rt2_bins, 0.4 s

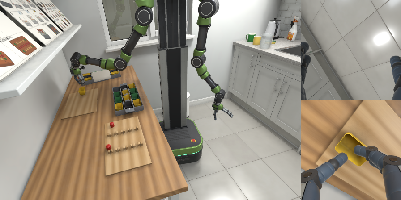R -31 -830 966, -1 1 -100, 60 80 0, 22, tips 0 -14 146, 12 13 147, -12 37 147. L 195 382 552, 29 41 -86, -50 -71 -50, 126, tips 0 75 145, 12 -74 147, -12 -74 147. Base. Camera 1327 -294 1539, -85 3 -53, 10 99 -10

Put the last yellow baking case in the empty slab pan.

0 125 115 116 128 127 128 210 128 128 128 128 128 128 128 128 128 128 128 128 128 128 128 0 128 128 128 128 128 128 128 128 128 128 128 128
